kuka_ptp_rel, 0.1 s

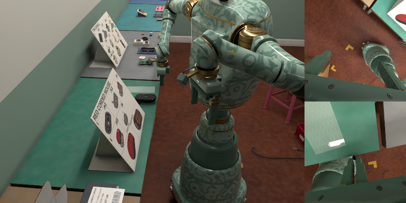R joints -8 82 -48 128 55 -63 -80, 181 -374 18, 0 -1 -100, -41 -91 1, 6. L joints 94 88 -69 116 151 -138 82, 339 441 377, 0 0 -100, 0 -100 0, 110. Torso joints 403. Base. Camera 724 1137 903, -26 -81 -53, -95 31 -1

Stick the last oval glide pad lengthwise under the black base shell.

R: PTP_REL {A1 0.19, A2 1.88, A3 0.32, A4 1.98, A5 0.86, A6 -0.24, A7 0.99}
R: GRIP(7.2)
